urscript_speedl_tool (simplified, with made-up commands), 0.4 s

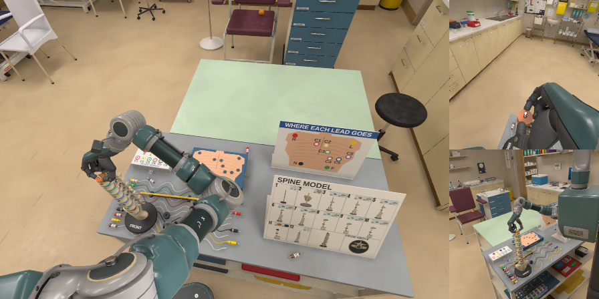R -411 607 325, -14 86 -49, -97 -2 24, 12, tips 18 27 107, 17 64 108, 6 45 65, -10 42 58, -21 41 52. Base. Camera 969, -4 82 58, 100 5 0

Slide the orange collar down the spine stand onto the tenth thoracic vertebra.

speedl(in_tool([0.003, 0.001, -0.005, 0.00, 0.00, 0.00]), a=5)
rq_move(255)
set_thumb([-0.001, 0.003, -0.002])
set_index([0.001, -0.004, -0.002])
set_middle([0.000, 0.000, -0.003])
set_ring([0.000, 0.001, -0.003])
set_little([0.000, 0.000, 0.000])
set_base([0.000, 0.000, 0.000])
